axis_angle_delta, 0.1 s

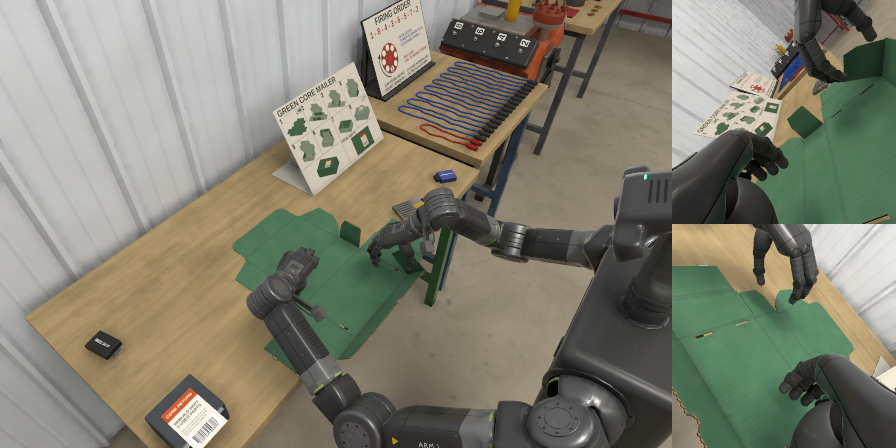R 495 -66 908, -6 -2 -100, 92 40 -7, 62, tips 15 8 124, 21 85 126, 4 86 125, -12 85 122, -27 85 110. L 642 104 906, 27 -32 -91, -16 92 -37, 64, tips 15 -8 124, 21 -86 125, 4 -87 125, -12 -87 122, -28 -89 109. Base. Camera 152 605 1796, 43 -56 -71, -79 -61 0

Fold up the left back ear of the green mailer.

right position: 0.5 1.1 -0.1; rotation: 0.16 -0.89 0.43 1.2; gripper: 6.2; thumb: 0.0 0.0 0.0; index: 0.0 0.1 0.0; middle: 0.0 0.0 0.0; ring: 0.0 0.0 0.0; little: -0.1 0.3 -0.1
left position: 1.7 2.0 0.9; rotation: -0.75 -0.51 0.43 9.4; gripper: 6.5; thumb: 0.0 0.1 0.0; index: 0.0 0.0 0.0; middle: 0.0 0.0 0.0; ring: 0.0 0.0 0.0; little: 0.0 0.1 0.0
base: 0.0 0.0 0.0
